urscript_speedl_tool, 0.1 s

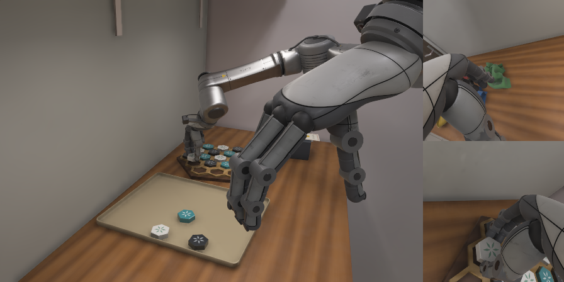R -40 462 1077, 0 100 0, -40 0 92, 37, tips 14 24 134, 26 77 136, 7 77 135, -11 45 62. L 92 163 293, 0 100 0, 95 0 32, 104, tips 9 10 133, 25 -112 135, 6 -113 135, -11 -113 131. Base. Camera 514, 2 36 93, 100 -4 0

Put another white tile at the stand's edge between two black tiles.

speedl(in_tool([-0.002, 0.003, -0.001, 0.07, 0.02, 0.05]), a=5) # right
rq_move(200) # right
set_thumb([0.000, 0.000, 0.000]) # right
set_index([0.000, 0.000, 0.000]) # right
set_middle([0.000, 0.000, 0.000]) # right
set_ring([0.000, 0.000, 0.000]) # right
speedl(in_tool([0.000, 0.000, 0.000, 0.00, 0.00, 0.00]), a=5) # left
rq_move(0) # left
set_thumb([0.000, 0.000, 0.000]) # left
set_index([0.000, 0.000, 0.000]) # left
set_middle([0.000, 0.000, 0.000]) # left
set_ring([0.000, 0.000, 0.000]) # left
set_base([0.000, 0.000, 0.00])
